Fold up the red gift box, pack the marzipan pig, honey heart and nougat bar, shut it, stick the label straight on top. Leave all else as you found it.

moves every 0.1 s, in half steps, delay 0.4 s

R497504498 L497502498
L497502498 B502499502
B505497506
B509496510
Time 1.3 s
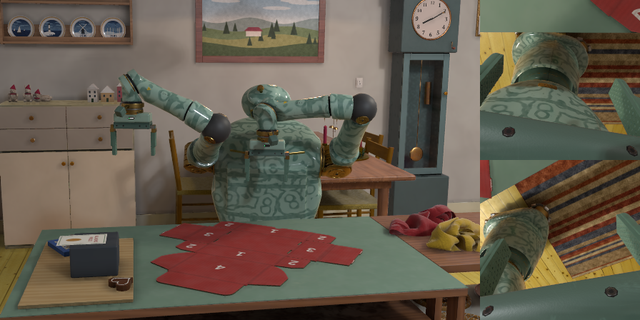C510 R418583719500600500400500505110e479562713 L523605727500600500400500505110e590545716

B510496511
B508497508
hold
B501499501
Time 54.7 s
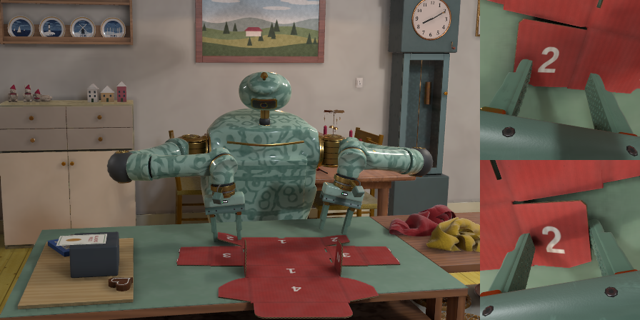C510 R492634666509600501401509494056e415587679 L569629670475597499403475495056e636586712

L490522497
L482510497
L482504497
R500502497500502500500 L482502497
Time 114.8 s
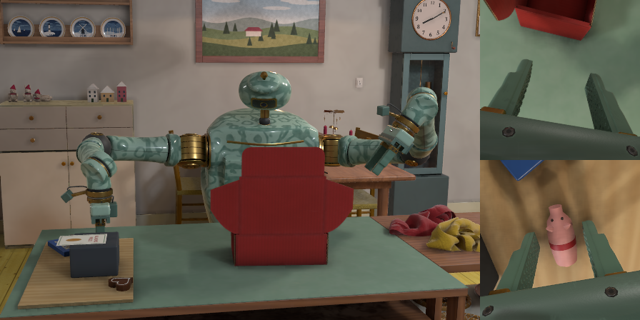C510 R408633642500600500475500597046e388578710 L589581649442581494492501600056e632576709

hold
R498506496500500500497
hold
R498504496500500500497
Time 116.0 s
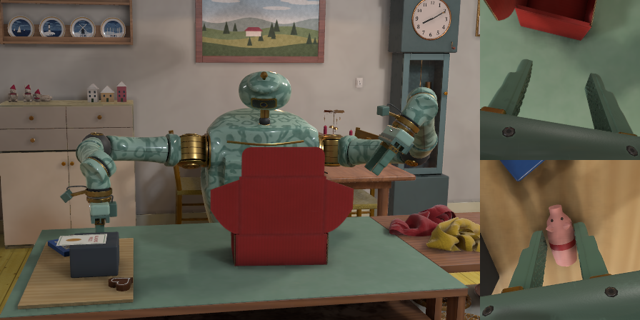C510 R408633642500600500475500597027e388578710 L589581649442581494492501600056e632576709

hold
R499506494500500500500
hold
hold
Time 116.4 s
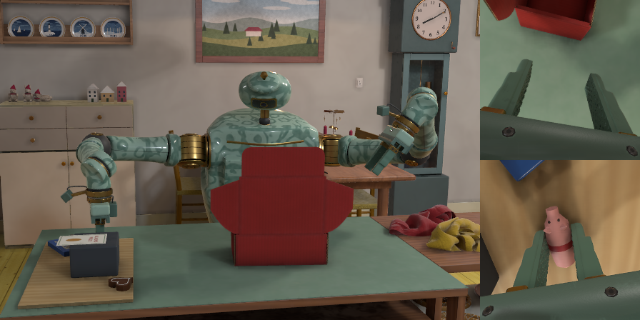C510 R407633642500600500475500597023e388578710 L589581649442581494492501600056e632576709

hold
R498484496
R498458496
R498434496
R501420496
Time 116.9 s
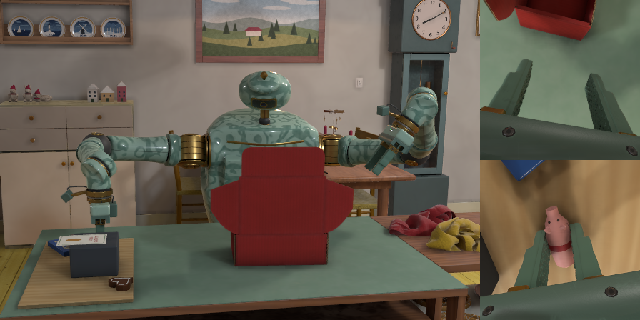C510 R408633642500600500475500597023e388578710 L589581649442581494492501600056e632576709

R511414496500496500500
R526420495502492501500
R560452497502482501500
R590486497501472498500e519466482
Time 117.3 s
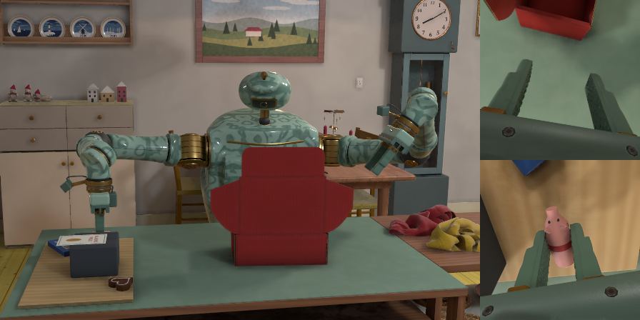C510 R408624642500600500475500597023e388576710 L589581649442581494492501600056e632576709

R602502497501470498500
R605506497501468498500
R604508498501468498500
R604506498501468498500
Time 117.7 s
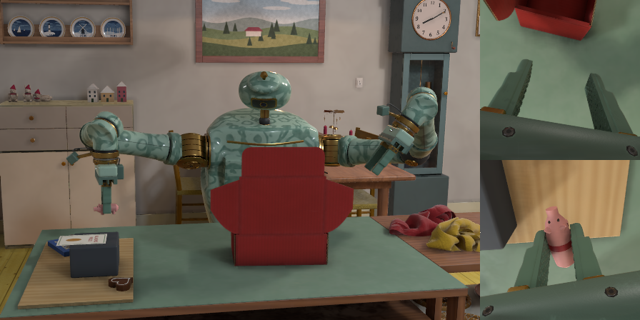C510 R415607642500600500467500594023e391570707 L589581649442581494492501600056e632576709

R607504498501468498500
R607504498500470500500
R604506498500468500500
R604504498500468497500
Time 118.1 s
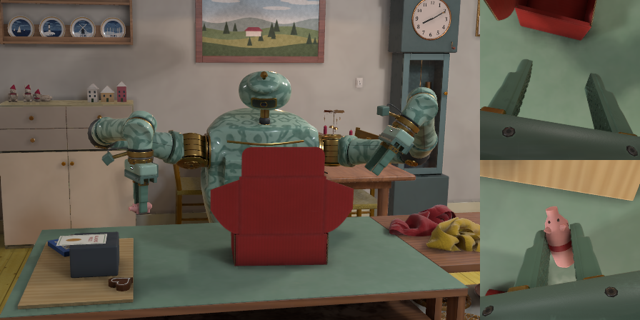C510 R438607642500600500446500584023e397565700 L589581649442581494492501600056e632576709

R604504498500468497500
R604504498501468498500
R605504497501470498500
R605504497501470498500
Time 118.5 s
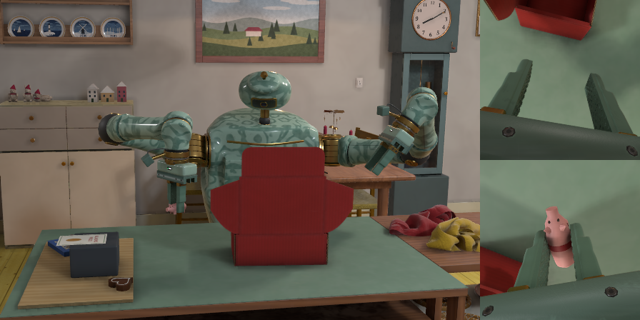C510 R462607642499600500427499569023e407561690 L589581649442581494492501600056e632576709

R604504498498468499500
R604504498498468499500
R604504498500468497500
R604504498501468498500
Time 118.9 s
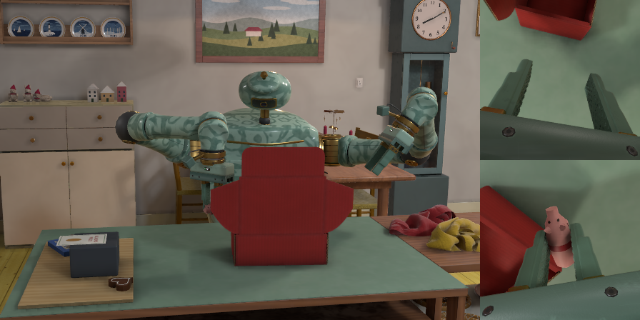C510 R482607643499600500414499551023e423558680 L589581649442581494492501600056e632576709

R604502498500470500500
R605502497498470499500
R604502498500468497500
R598508499500470497500
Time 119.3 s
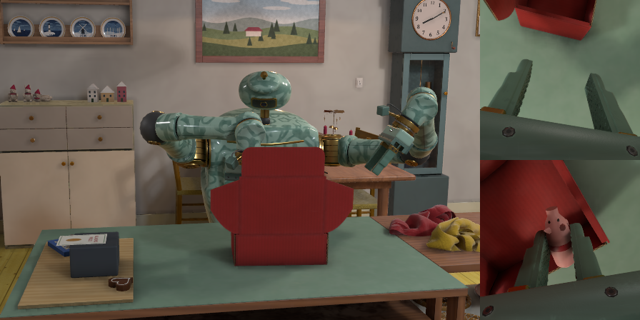C510 R505607643499600500404499530023e441558673 L589581649442581494492501600056e632576709

R570520497498480499500
R535534496498490499500
R511526496498496499500
hold
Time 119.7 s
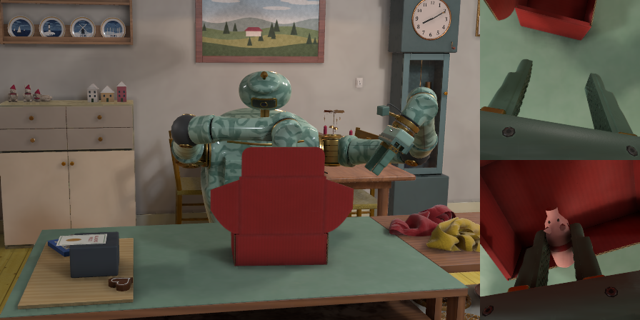C510 R532607643500600501400500503023e464560671 L589581649442581494492501600056e632576709

hold
hold
hold
hold
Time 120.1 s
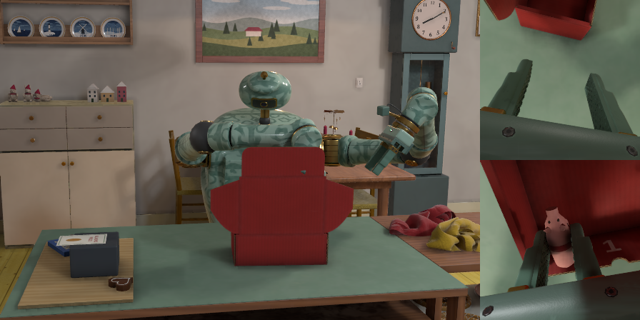C510 R542611643500600500400500493023e474564671 L589581649442581494492501600056e632576709

R497502498
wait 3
R498522499
R497542500
R498556499
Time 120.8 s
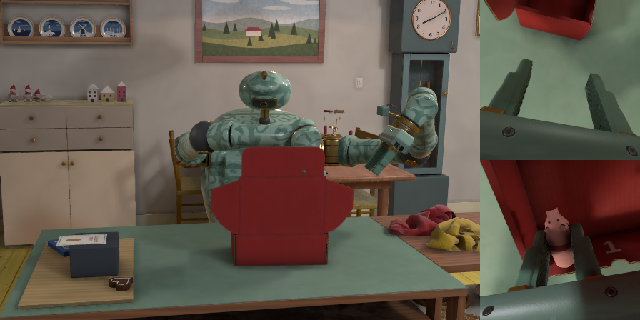C510 R542611643500600500400500493023e474564671 L589581649442581494492501600056e632576709

R498564499
R498564499
R497560498
R498546499501498498500
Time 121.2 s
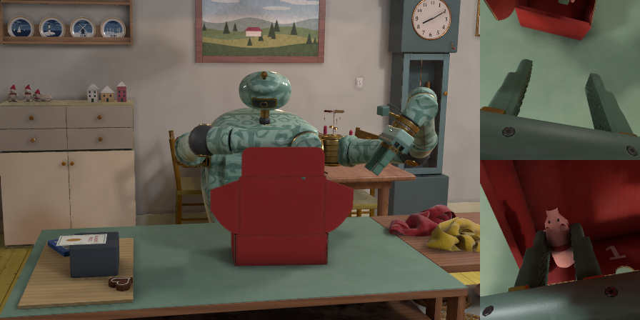C510 R542617643500600500400500493023e473566671 L589581649442581494492501600056e632576709

R498532499
R498524499
R498522499
hold
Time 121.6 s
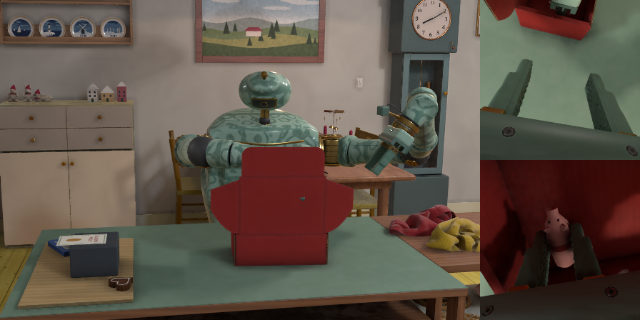C510 R542630644500600500400500493023e473573669 L589581649442581494492501600056e632576709

hold
R500504497
hold
R498504499500500500512
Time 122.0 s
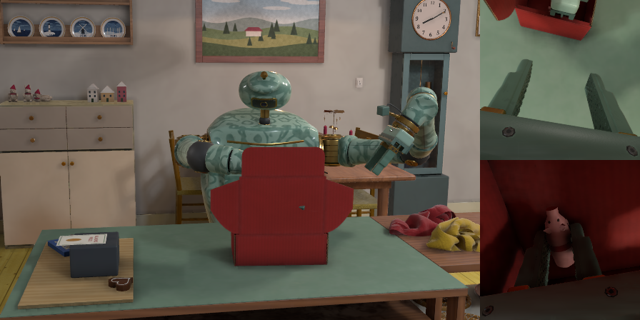C510 R542634644500600500400500492023e472577668 L589581649442581494492501600056e632576709

hold
hold
hold
R498500496
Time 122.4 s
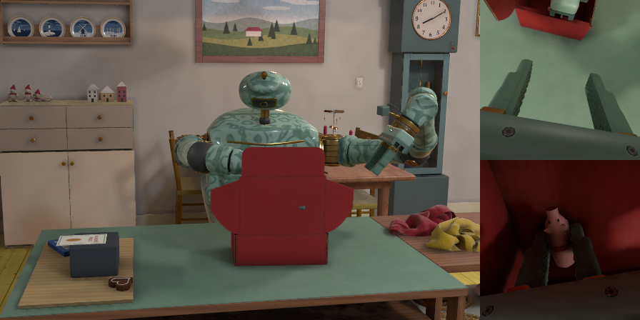C510 R542634644500600500400500492023e472577668 L589581649442581494492501600056e632576709

R498478496
R498454499
R498430499
R497416498
R497426498
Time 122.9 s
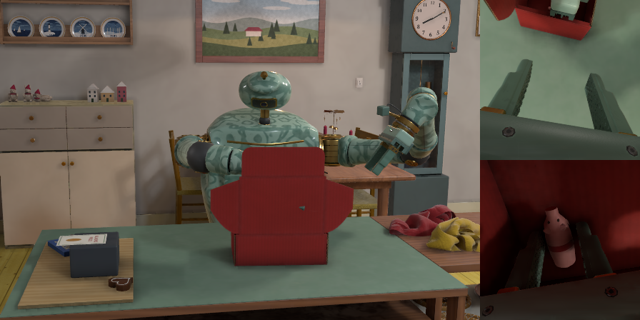C510 R542634644500600500400500492035e472577668 L589581649442581494492501600056e632576709

R497446498
R498472496
hold
hold
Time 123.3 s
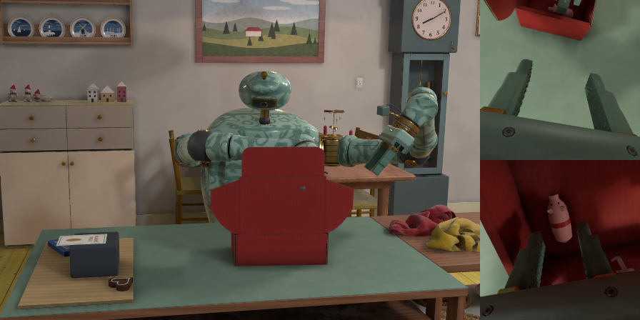C510 R542619643501600500400501492035e473568670 L589581649442581494492501600056e632576709

R498504499
hold
hold
hold
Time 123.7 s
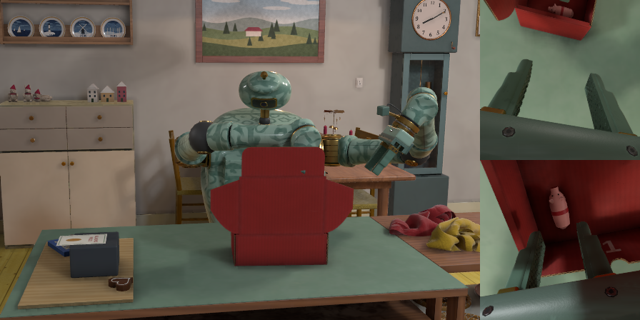C510 R542611643500600500400500492035e473564671 L589581649442581494492501600056e632576709

R498504499
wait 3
R488486496500502500540
R470472493497502500500
R440480487493502500500
R412496484490502500500
R397504480490502500500e414496498
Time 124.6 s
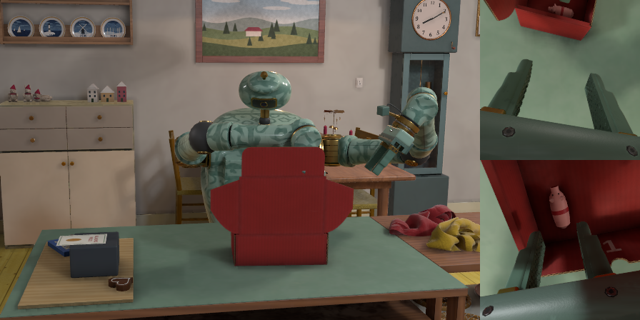C510 R542611644500600500400500492035e473564671 L589581649442581494492501600056e632576709

R397504480490502500500
R397504480487502500500
R397504480487502500500
R397504480490502500500
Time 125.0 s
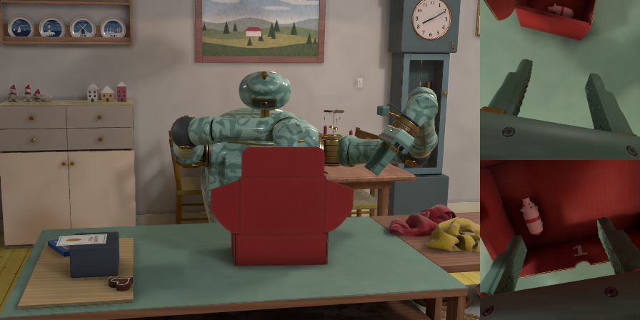C510 R530607642500600495400500494075e461560671 L589581649441581494492501600056e632576709

R398504479490502500500
R398504479489502502500
R400504477489502502500
R400504470490502500500
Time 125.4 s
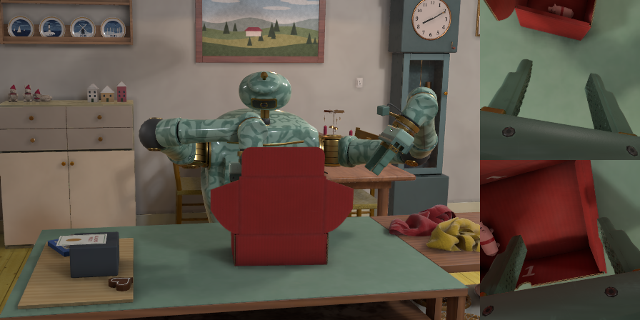C510 R505607638501599484400500496075e438562672 L589581649441581494492501600056e632576709

R403504462490502500500
R408502453490504500500
R412502444490504500500
R418504436490502500500
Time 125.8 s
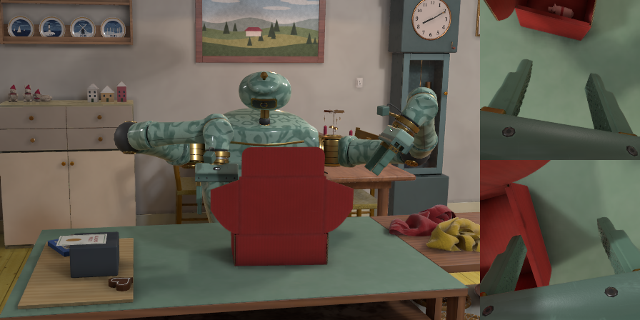C510 R485607634500597476400500497075e420566679 L589581649441581494492501600056e632576709

R424504428490502500500
R431504418490502500500
R437504415490502500500
R442504411490500500500
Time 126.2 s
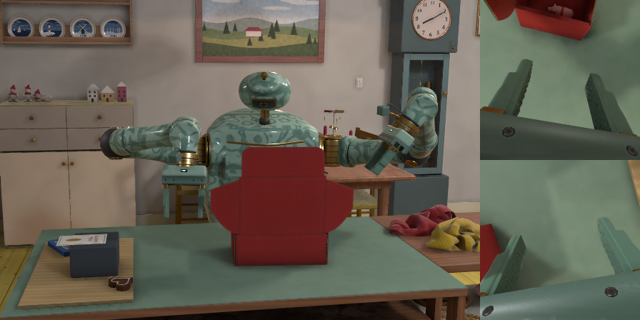C510 R462607623500595467400500499075e408571686 L589581649442581494492501600056e632576709

R444504408492500501500
R445506406492502501500
R450512410492502501500
R462542431493502500500
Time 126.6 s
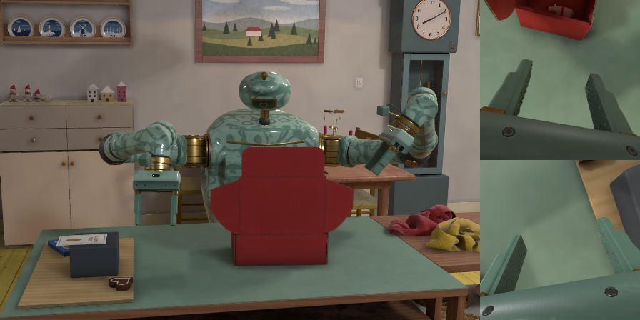C510 R447607606500592461400500500075e407575685 L589581649442581494492501600056e632576709

R476570452
R488576473
R500562487
R502536494
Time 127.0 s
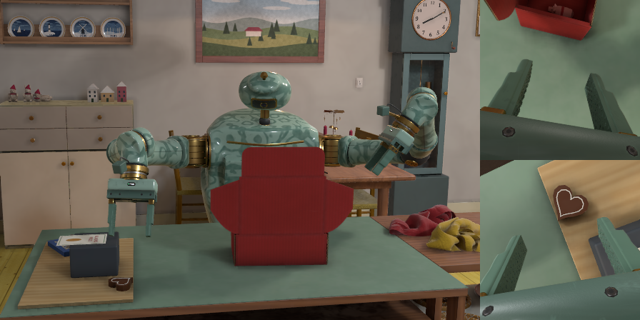C510 R436608590499590457400500501075e416577679 L589581649442581494492501600056e632576709

hold
hold
hold
hold
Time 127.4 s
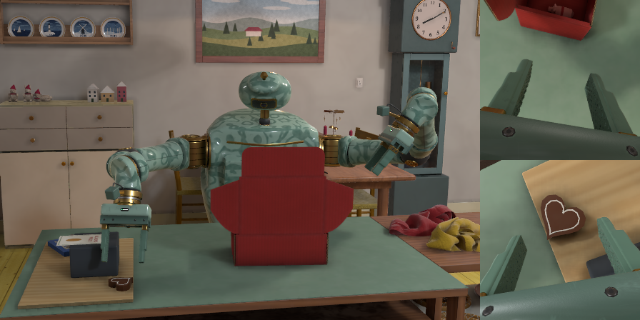C510 R433622584499589455400500502075e418584677 L589581649442581494492501600056e632576709

hold
R500504490
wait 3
R492518487500502500500
R488532479500506500500
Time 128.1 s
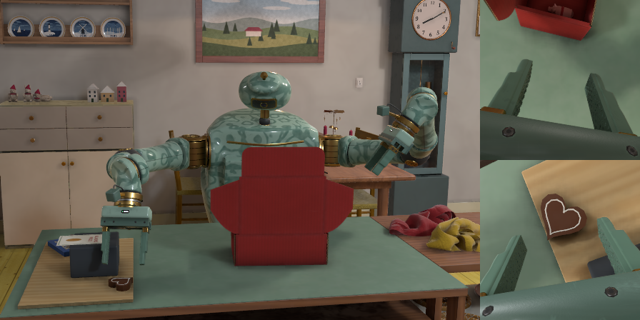C510 R433623584499589455400500502075e418585677 L589581649442581494492501600056e632576709

R490536477
R494532481500502500500
R496530482
R498528483
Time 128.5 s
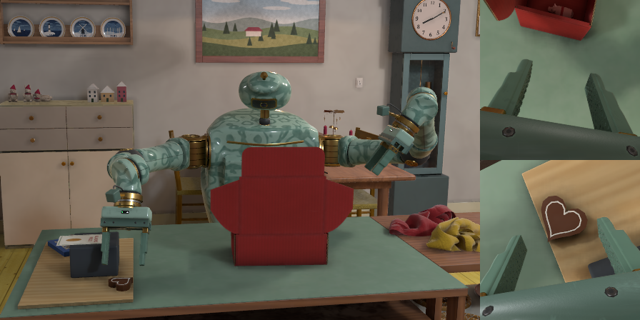C510 R433624583499589455400500502075e419585676 L589581649442581494492501600056e632576709

R497520488
hold
hold
R497510490498500499497
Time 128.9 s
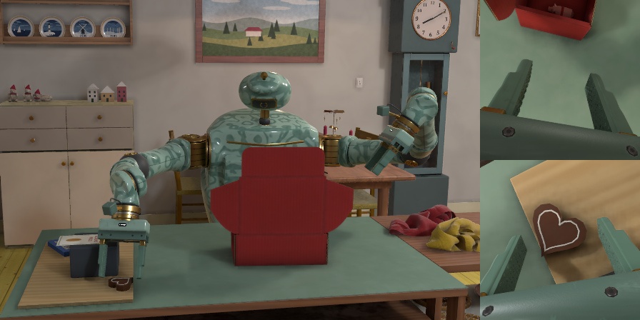C510 R432630581498589455400500505075e423588674 L589581649442581494492501600056e632576709

R497510490498500499496
hold
R496510492500500500497
hold
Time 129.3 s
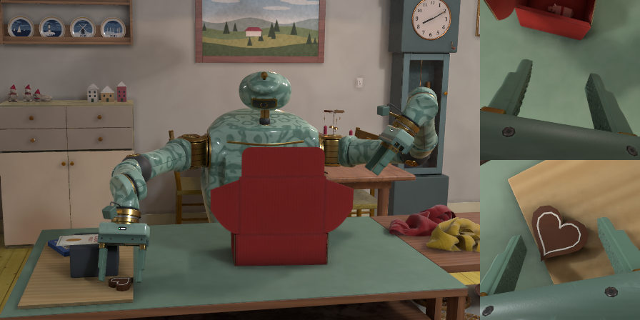C510 R432632580497589455400500505075e424588674 L589581649442581494492501600056e632576709

R497510490498500499497
hold
R496510492499500502497
hold
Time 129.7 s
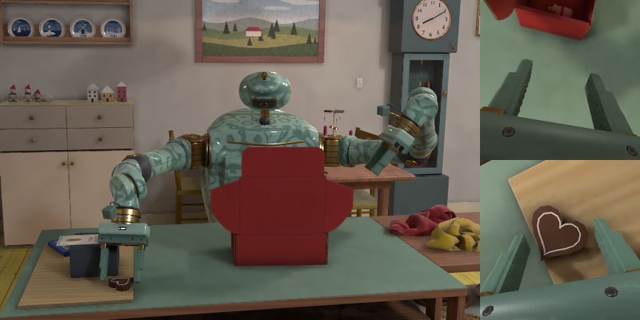C510 R432632580498589455400500505068e424588674 L589581649442581494492501600056e632576709

R497510490498500499497
hold
R497510490498500499497
hold
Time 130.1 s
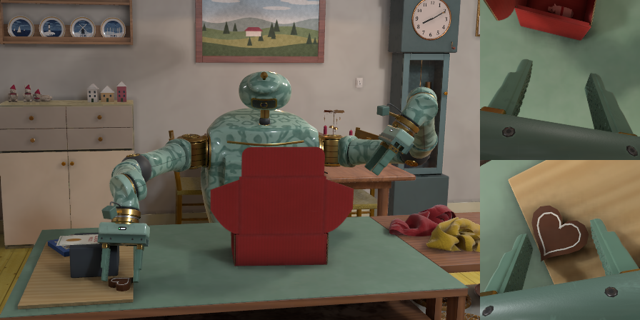C510 R432632580498589455400500505062e424588674 L589581649442581494492501600056e632576709

R496510492500500500497
hold
R497510490498500499497
hold
